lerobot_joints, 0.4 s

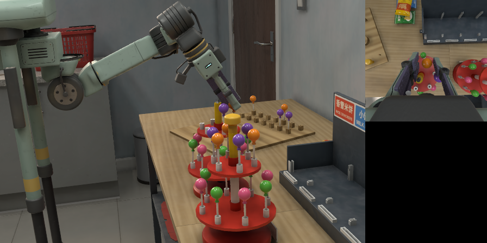R joints -2 112 76 97 99 103 89, 661 -378 248, 53 -1 -85, -3 -100 -1, 34. Torso joints 621. Base. Camera 358 -1520 544, 14 95 -28, 98 -17 -6
{"j1.pos": -1.9, "j2.pos": 111.9, "j3.pos": 76.4, "j4.pos": 96.7, "j5.pos": 98.8, "j6.pos": 102.9, "j7.pos": 89.0, "grip.pos": 29, "t1.pos": 620.7, "forward.pos": 0.0, "left.pos": 0.0, "turn_left.pos": 0.0}

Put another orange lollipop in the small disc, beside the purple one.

{"j1.pos": -2.6, "j2.pos": 113.9, "j3.pos": 74.5, "j4.pos": 94.3, "j5.pos": 97.1, "j6.pos": 104.0, "j7.pos": 91.8, "grip.pos": 29, "t1.pos": 620.6, "forward.pos": 0.0, "left.pos": -0.1, "turn_left.pos": 0.0}
